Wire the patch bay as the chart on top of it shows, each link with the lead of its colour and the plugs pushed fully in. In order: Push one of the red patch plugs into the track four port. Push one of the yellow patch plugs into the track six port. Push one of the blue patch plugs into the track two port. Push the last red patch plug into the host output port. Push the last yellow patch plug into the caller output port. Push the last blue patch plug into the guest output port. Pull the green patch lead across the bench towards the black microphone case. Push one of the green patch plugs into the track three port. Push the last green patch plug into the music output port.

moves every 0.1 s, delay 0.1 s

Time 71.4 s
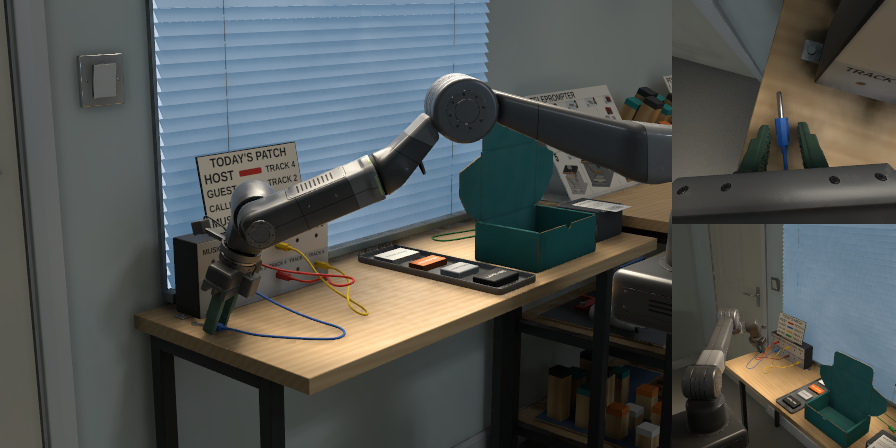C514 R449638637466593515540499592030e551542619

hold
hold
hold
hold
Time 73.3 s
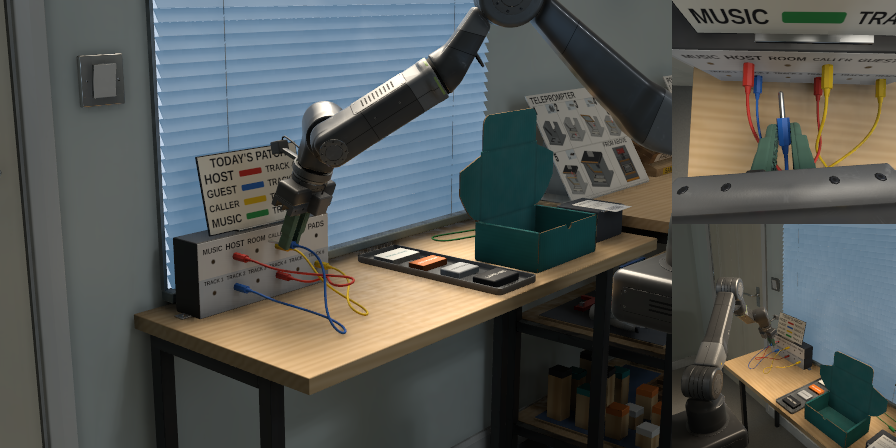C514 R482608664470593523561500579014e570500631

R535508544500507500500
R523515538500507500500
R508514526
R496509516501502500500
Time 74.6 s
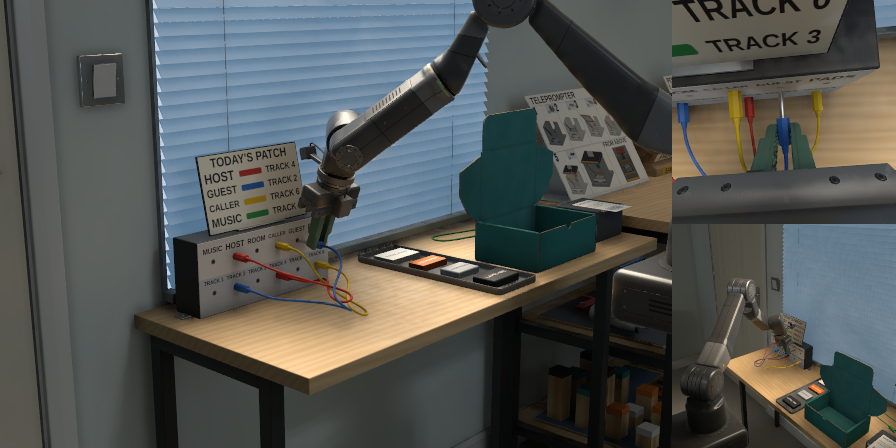C514 R491615688474593525569500572014e571501645

R490498511
R490498510501500501500
R491497510502500503500
R490496511
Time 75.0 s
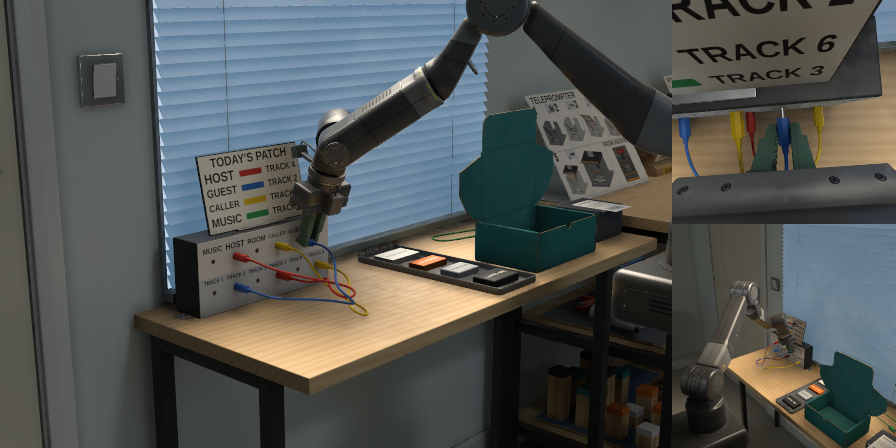C514 R487615691474593525569500572014e569504646

R488496512502500503500
R492496509
R493496507
R498497503501500501500
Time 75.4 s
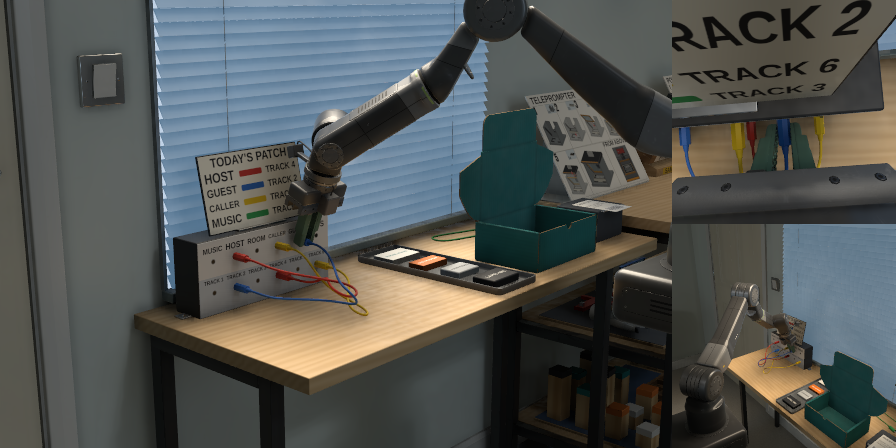C514 R485615693473593526569500572014e568506647

R502498499500500500500
R503498498
R503498499500500500500
hold
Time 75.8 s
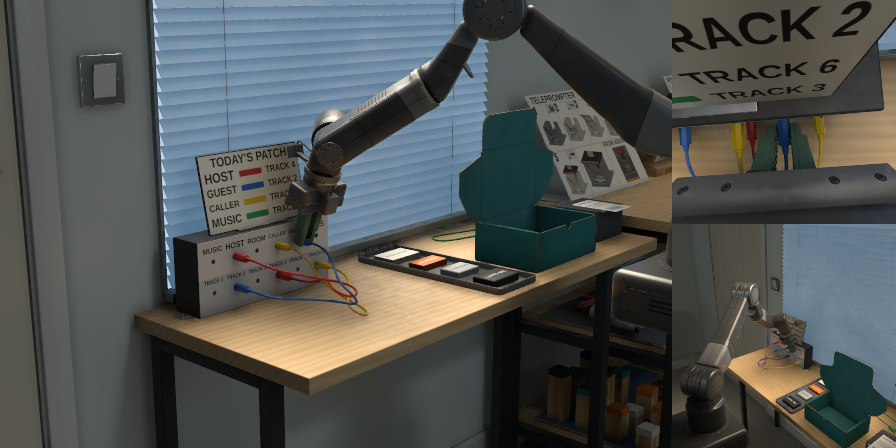C514 R485615693473593525569500572014e568505647

hold
R503498500500500500516
hold
hold
hold
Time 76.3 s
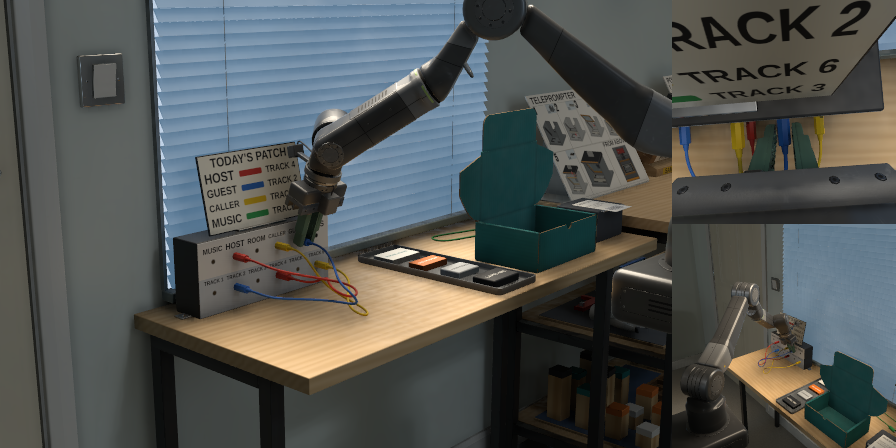C514 R485615693473593525569500573028e568505647

R501499499
hold
R503495499
R506488497500501500500
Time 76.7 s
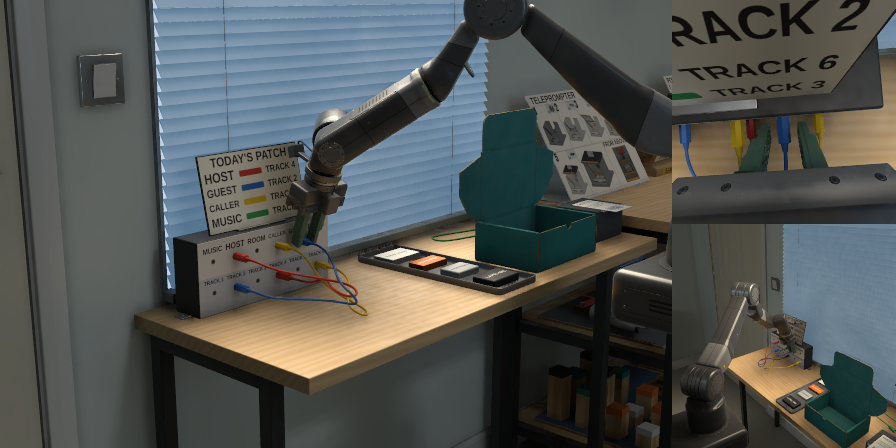C514 R486614692474593525569500573030e569504647

R513477497500505500492
R523467502500512500500
R531471517499518500500
R536487536499521500500
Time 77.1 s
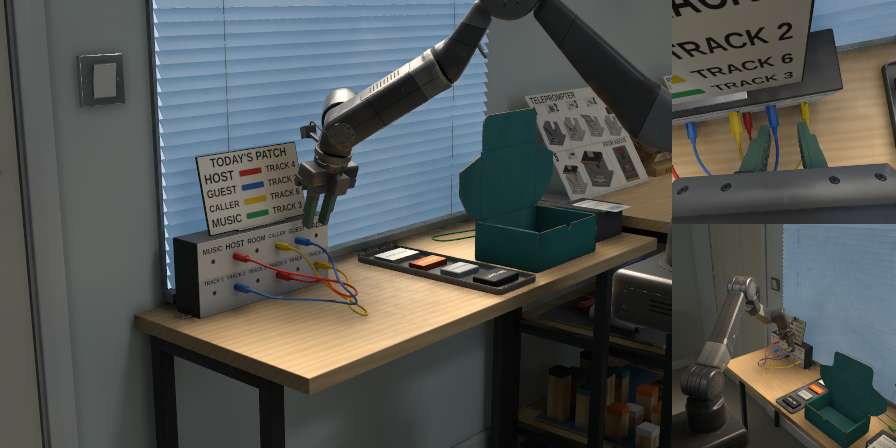C514 R493604693477593528577500563022e574497646

R539501549500523499500
R539506551500523499500
R538507551500522500500
R538507551500522500500
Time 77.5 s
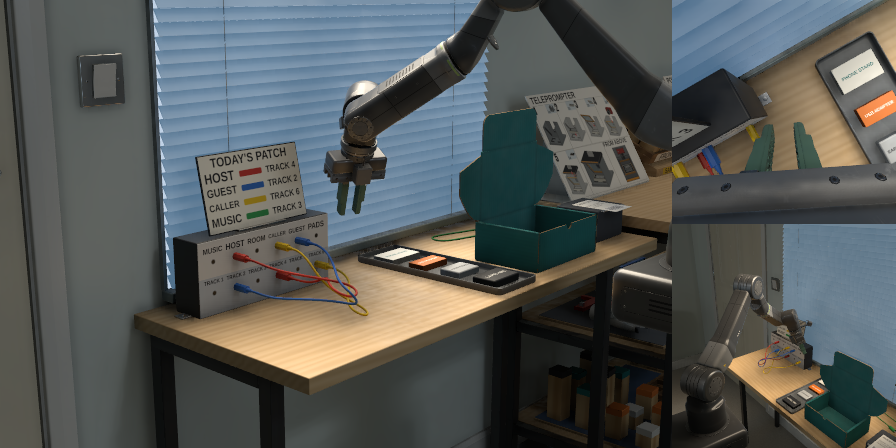C514 R509604714488594533594500534022e579494654

R538507551500522500500
R538507550500521500500
R538507550500521500500
R538506550500522500500
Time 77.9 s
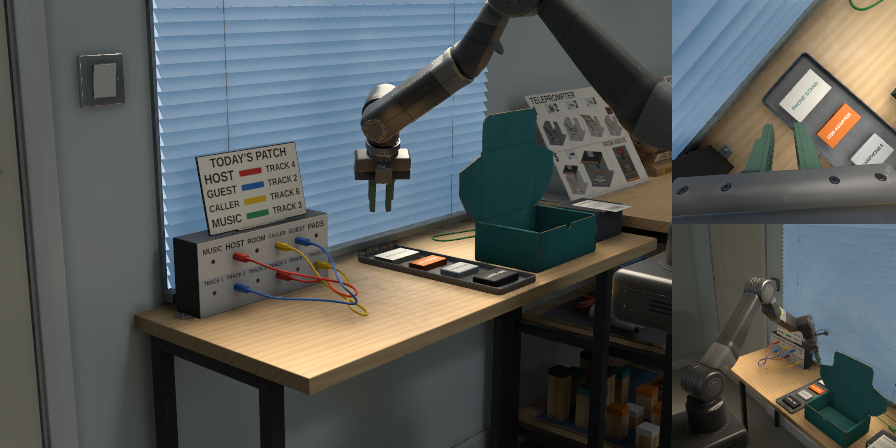C514 R526608736499594535600500501022e582497667

R538507550500522500500
R538507550500522500500
R538507549500522500500
R537507549500521500500
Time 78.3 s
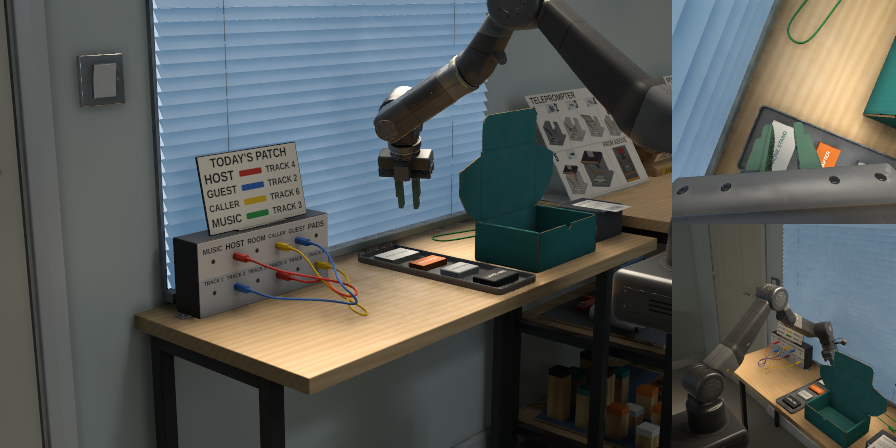C514 R545612761512594532593500463022e586504684

R536507547500521500500
R535506545501520500500
R529505537501516499500
R520503525500511499500
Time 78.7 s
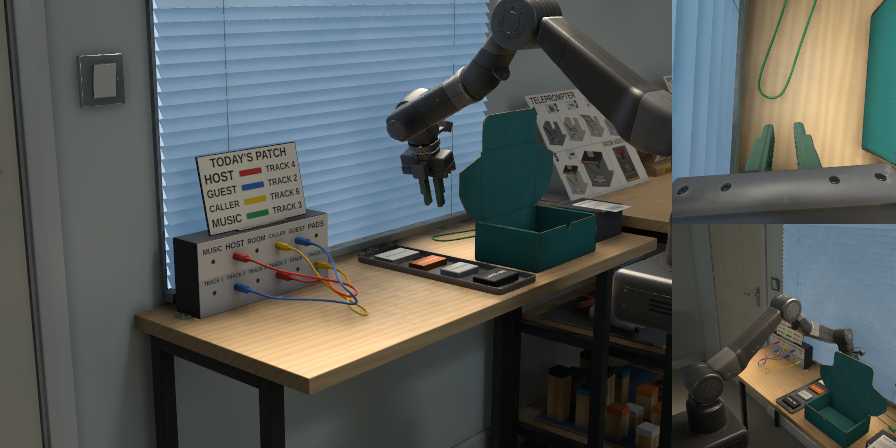C514 R559615779520594527580500440022e590512694

R510501513500506500500
R504499505
hold
R500499499
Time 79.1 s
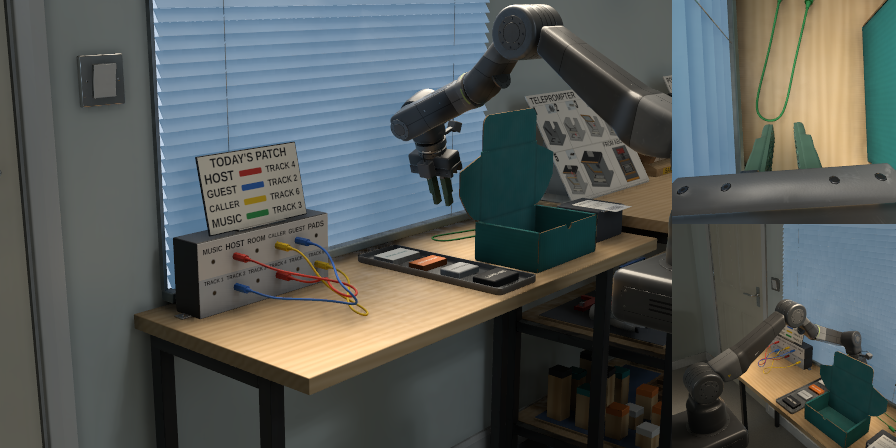C514 R563615784523594525575500434022e592517700

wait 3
R500499498
hold
R500499498
hold
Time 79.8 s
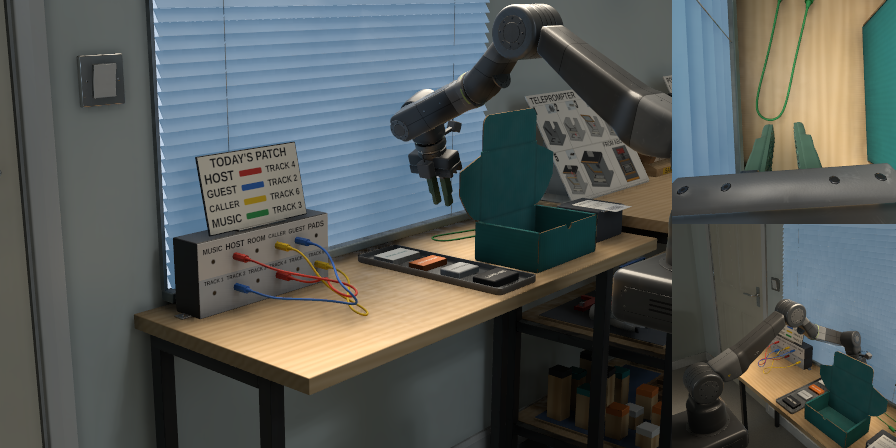C514 R562616783523594525575500434022e591516699

hold
R502506502500504500500
R505515505500509501500
R508528509499516502500
R511537512498520502500
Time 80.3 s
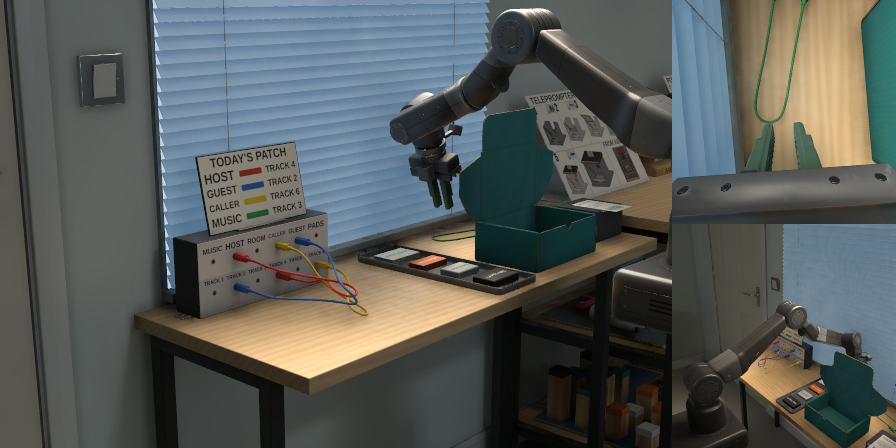C514 R563619785524594524571500429022e591520701

R512539510499515501500
R510533507500507501500
R506521504
R504513502500500500478
